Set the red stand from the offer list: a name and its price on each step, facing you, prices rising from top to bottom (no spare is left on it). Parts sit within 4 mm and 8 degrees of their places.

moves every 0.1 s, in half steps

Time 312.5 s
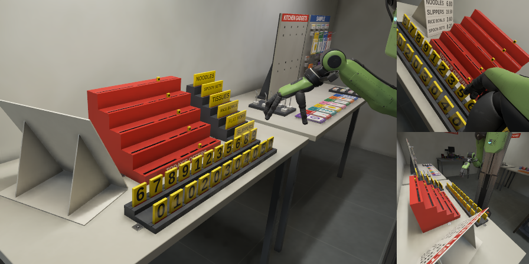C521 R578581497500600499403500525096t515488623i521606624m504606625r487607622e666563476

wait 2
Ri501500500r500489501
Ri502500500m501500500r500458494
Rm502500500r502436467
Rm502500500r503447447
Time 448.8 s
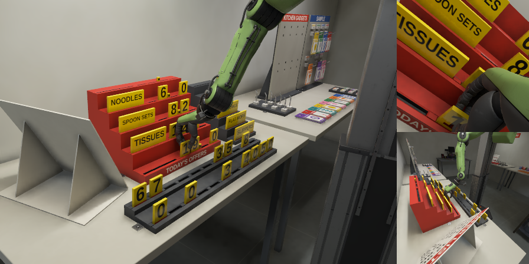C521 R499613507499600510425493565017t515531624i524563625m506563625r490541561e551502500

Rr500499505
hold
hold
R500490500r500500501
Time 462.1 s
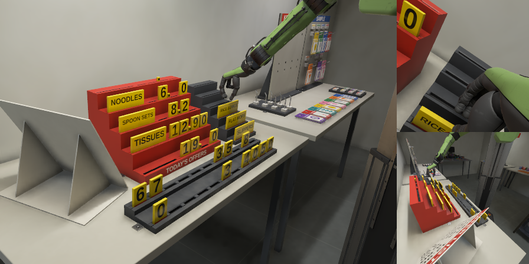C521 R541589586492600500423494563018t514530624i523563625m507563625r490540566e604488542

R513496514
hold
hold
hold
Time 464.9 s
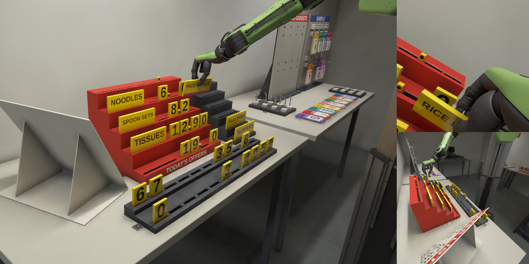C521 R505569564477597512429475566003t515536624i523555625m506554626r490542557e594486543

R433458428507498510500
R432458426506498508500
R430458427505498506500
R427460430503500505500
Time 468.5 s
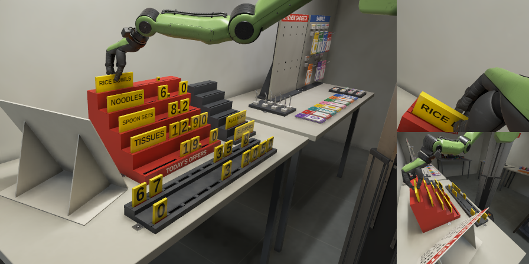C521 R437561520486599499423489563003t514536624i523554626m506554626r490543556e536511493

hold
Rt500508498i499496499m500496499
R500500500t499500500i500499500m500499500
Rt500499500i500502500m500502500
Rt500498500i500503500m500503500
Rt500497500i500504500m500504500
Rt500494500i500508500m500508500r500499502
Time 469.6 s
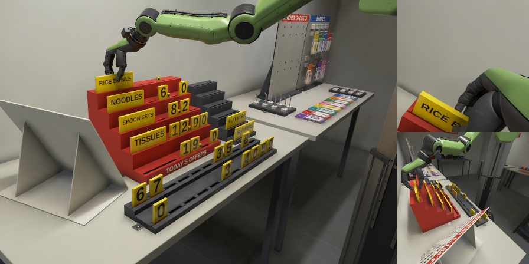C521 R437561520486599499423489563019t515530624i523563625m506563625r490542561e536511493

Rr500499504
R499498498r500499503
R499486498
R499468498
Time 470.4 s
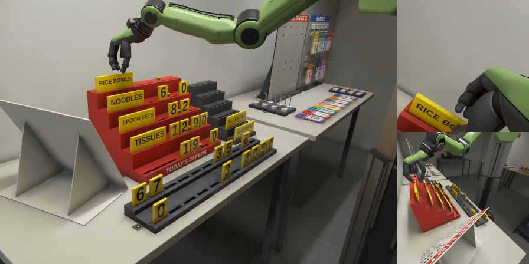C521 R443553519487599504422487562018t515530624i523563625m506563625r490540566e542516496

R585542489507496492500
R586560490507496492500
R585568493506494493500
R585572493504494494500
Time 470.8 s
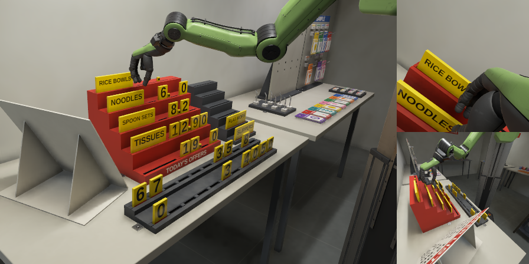C521 R461564517492599509419488558018t515530624i523563625m506563625r490540566e560525501

R586572490503492492500
R586570490503492492500
R587568492501492493500
R587568492499492494500
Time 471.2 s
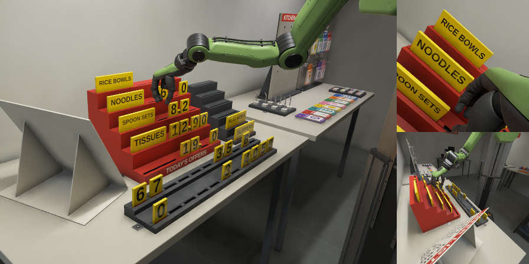C521 R478577516495599510416490554018t515530624i523563625m506563625r490540566e577530505

R589568491499492494500
R591566491497492493500
R589564491497492493500
R587562492497492493500
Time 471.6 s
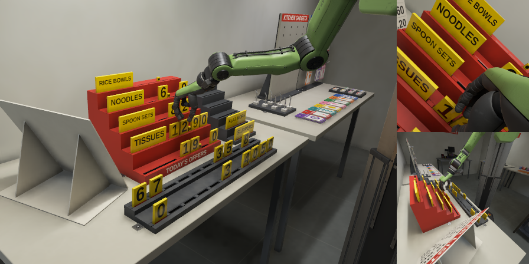C521 R499593515500600509412496548018t515530624i523563625m506563625r490540566e593530508

R576552493497492495500
R559540494497494495500
R536524496
R516512497
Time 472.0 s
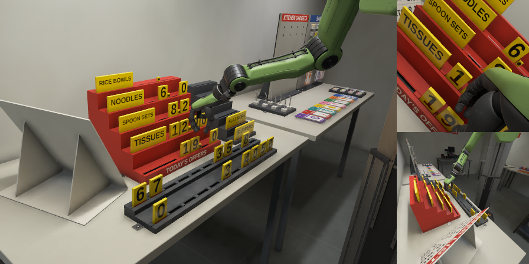C521 R512601514503600507410500544018t515530624i523563625m506563625r490540566e602529509

hold
R499500498500500500500
R499500498
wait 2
R499500498
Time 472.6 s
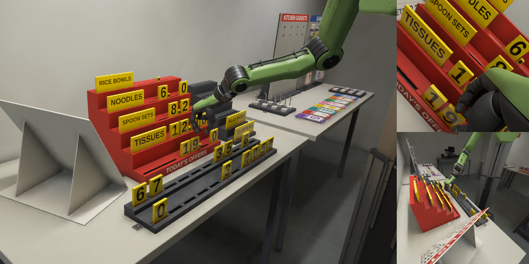C521 R512602514503600507410500544018t515530624i523563625m506563625r490540566e603529509

hold
hold
hold
B498500495
B493500482
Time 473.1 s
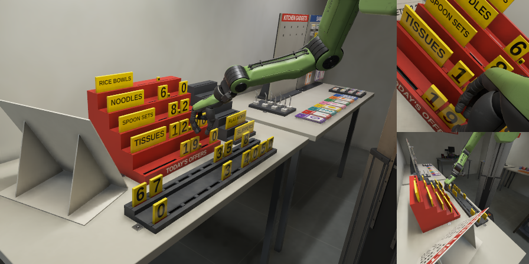C521 R513602514503600507410500545018t515530624i523563625m506563625r490540566e603529509

B487500464
R505498502 B481501448
B477501439
R505498501 B476501438
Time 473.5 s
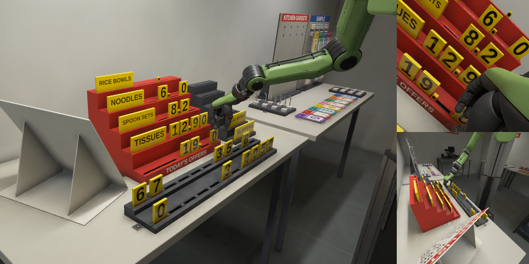C521 R533602528505600506417500556018t515530624i523563625m506563625r490540566e622529511

B478501444
B483501455
B490500472
hold
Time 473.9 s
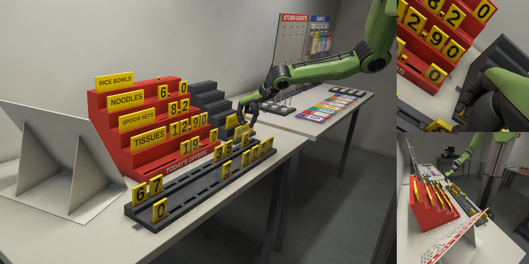C521 R555602539505600506425500566018t515530624i523563625m506563625r490540566e642529510

R492502499
hold
R499500498
hold
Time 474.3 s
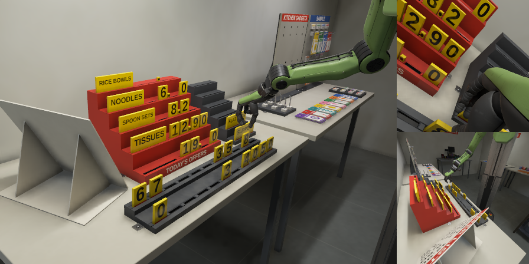C521 R555602539505600506426500567018t515530624i523563625m506563625r490540566e641529510

hold
hold
hold
R499512498
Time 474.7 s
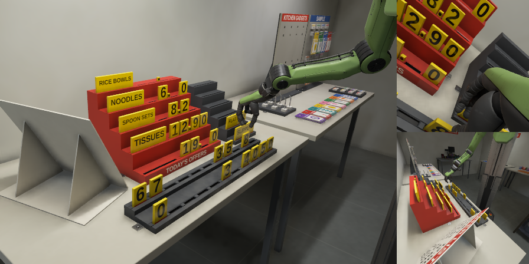C521 R556602539505600506426500567018t515530624i523563625m506563625r490540566e641529510

R500526497499498498500
R500538494499496498500
R499544496499494498500t500505500i500497500m501496500
R500540497i500496500m501495500
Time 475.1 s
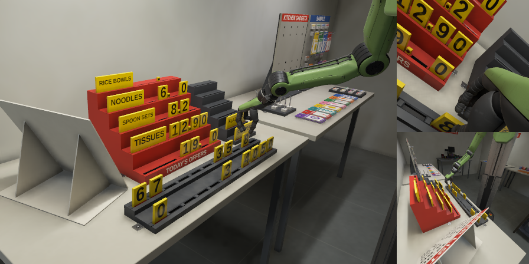C521 R556609538506600505424502565017t515530625i524563625m506563625r490540566e639532507

R500530500500496500500t500505500m500495500
R500516500t500505500i500496500m500495500
R500504500t500505500i500496500m500495500
Rt500505500i500496500m500495500
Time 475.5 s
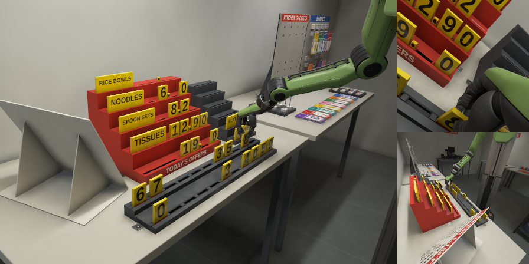C521 R556613538506600504423502563006t515536625i524558625m507557626r490540566e637533506

R500496500t500500499i500496500m500500499
R500482500500502500500t500505498i500499499m500497498
R496466501501504502500t501511496i499497498m499495497r500500498
R477456504503506500500t502517495i499496498m499492497r500500497
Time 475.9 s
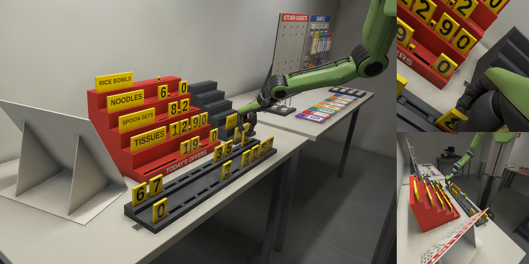C521 R555609539506600505424501564005t515537624i524557625m507556625r490540565e638532507

R457452508i499494498
R434446512506502500500t501515495r500500497
R420442514506502500500t501514495r500500497
R415440515504502499500
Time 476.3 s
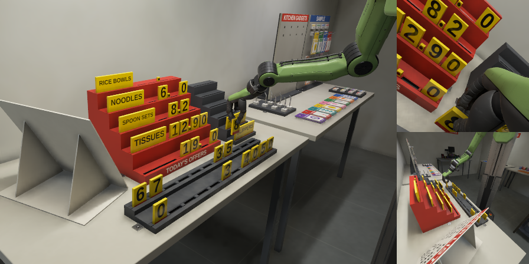C521 R545600541506600507425499566003t515538624i524557625m506556626r490540562e630533509

R415440515504502499500r500500497
R417438517
R417438517503500500500r500501497
R418438518503500500500
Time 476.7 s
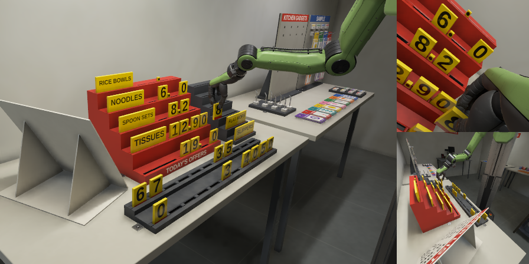C521 R525586544506599510426498567003t515538624i524557625m506556626r490540558e613532509

R419438517
R419438517r500501499
R417440517500500503500
R415446521498498504500
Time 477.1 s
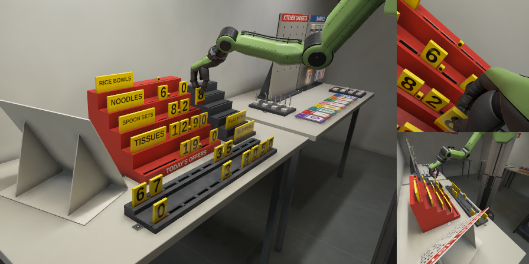C521 R507573548506599510426497567003t515538624i524557625m506556626r490542557e595528509

R413456525498496504500r500501499
R416472528498496504500
R424486529498496504500
R446494526500496506500
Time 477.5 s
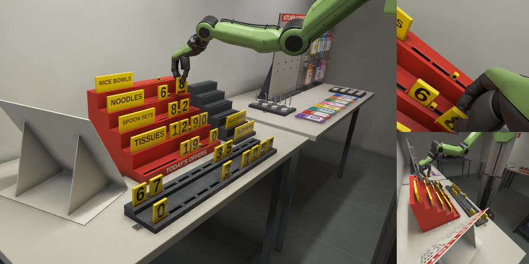C521 R489566554503600509424497565003t515538624i524557625m506556626r490543556e576518508

R466498522501496504500
R486500512
hold
hold
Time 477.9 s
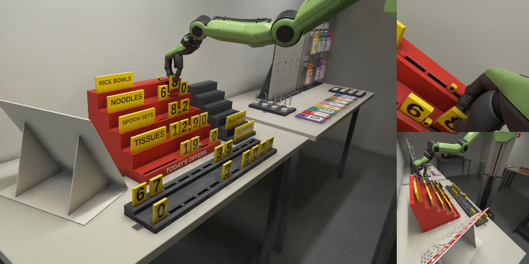C521 R485566556501600509423495564003t515538624i524557625m506556626r490543556e571513509

hold
R503504497503496500500
R505508496506492500500
R505512496506492500500
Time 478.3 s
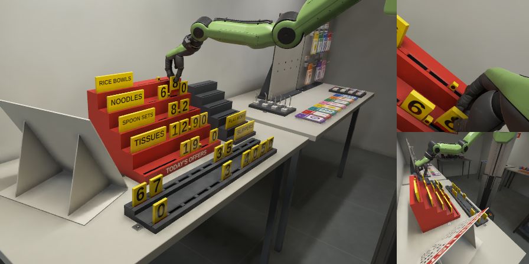C521 R485567556501599511422494562003t515538624i524557625m506556626r490543556e573515508

R502512496504494502500
R500514497
R499514498500498500500
R497512500
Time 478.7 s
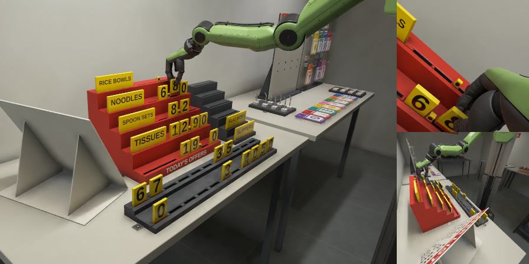C521 R486570556500599513420492559003t515538624i524557625m506556626r490543556e573516508

R500514500
R500516500t500513495i498493497
R501518502499500498500
R500510500
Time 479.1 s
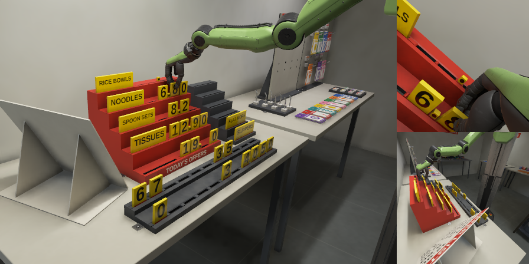C521 R485573556500599512419493559003t515538624i523556625m506556626r490543556e572515507

R500504500
hold
hold
Rt501511497i499495499m500494498
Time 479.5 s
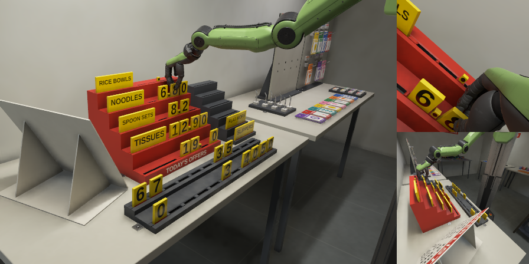C521 R485574556500599512419493559003t515538624i523556625m506556626r490543556e572515507

Rt500504499i500498499m500498499
Rt500499500i500501500m500501500
Rt500498500i500502500m500502500
Rt500497500i500503500m500503500
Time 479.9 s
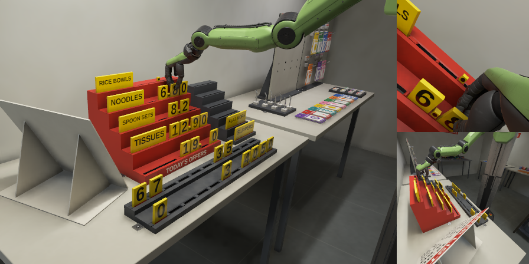C521 R485574556500599512419493559007t515536625i523558625m506557626r490543556e572515507

Rt500496500i500504500m500504500
Rt500495499i500505500m500506499r500498504
R500498500t500496500i500503501r500497506
Rm500503500r500497507
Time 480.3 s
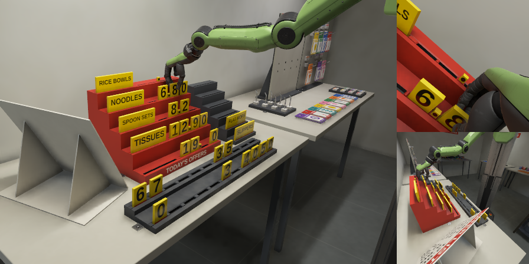C521 R485574556501599512419493559016t515531624i523563625m506563625r490541559e572515507

Rr500499506
Rr500500504
Rr500501503
R500496500
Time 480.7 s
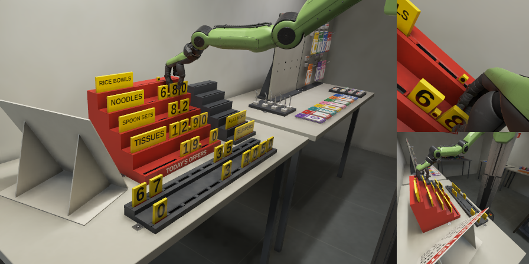C521 R485574556501599512419493559018t515530625i523563626m506564626r490540565e572515507

R499480498
R504464499501502502500
R520462501504504502500i500501500
R541474504505504503500
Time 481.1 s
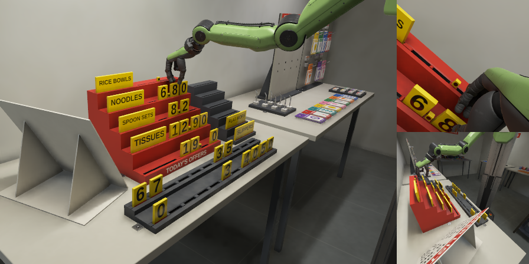C521 R487568556500599514420492560018t515530625i523563626m506564626r490540566e575517509

R565494507508504506500
R586514513508506506500
R593536515508506506500
R592550518507504508500
